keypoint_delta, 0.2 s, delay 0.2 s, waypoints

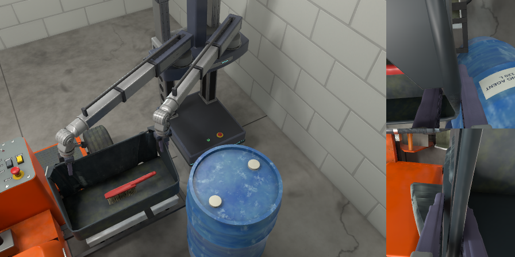R -592 1387 908, -16 98 -8, 49 1 -87, 16. L -144 1390 1047, 0 100 1, 87 0 49, 18. Camera 2187, 0 76 65, 100 0 0

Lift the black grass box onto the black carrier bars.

R498547501509501484494500511 L502546501484501490515500507
